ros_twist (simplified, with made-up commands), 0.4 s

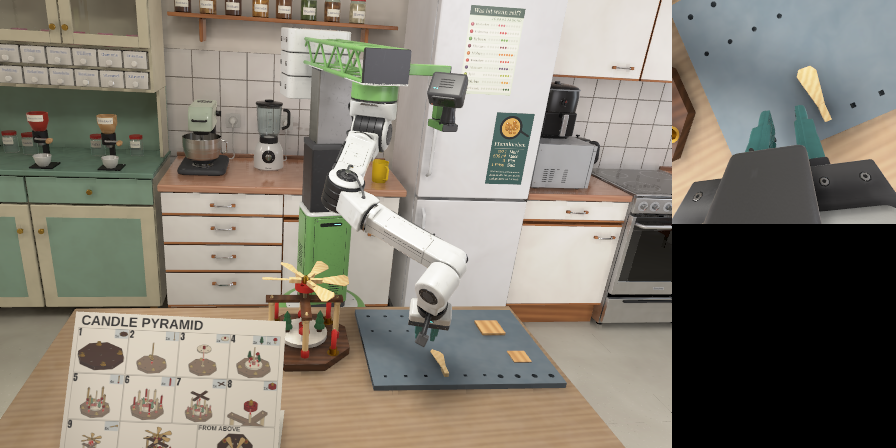R 835 -13 127, -45 23 -86, 45 89 0, 26. Base. Camera 1811 -602 834, -88 30 -36, 30 95 6

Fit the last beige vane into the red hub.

twist: {linear: {x: 0.053, y: 0.118, z: -0.098}, angular: {x: 0.00, y: 0.00, z: 0.54}}
gripper: {position: 0.026}
cmd_vel: {linear: {x: 0.000, y: 0.000}, angular: {z: 0.000}}
